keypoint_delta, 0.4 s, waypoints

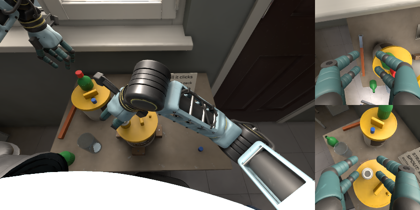R -124 369 209, -50 83 27, 46 -1 89, 36, tips 19 -26 131, 19 26 131, -19 26 131, -19 -27 131. L -354 366 413, 0 100 1, 99 0 -12, 31, tips 19 24 131, 19 -24 131, -19 -23 131, -19 23 131. Base. Camera 580, 0 85 52, 100 0 0

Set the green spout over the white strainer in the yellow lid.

R500497500502499504498499496t500500500i500500500m500500500r500500500 L500500500496500501505500500t500500500i500500500m500501500r500500500
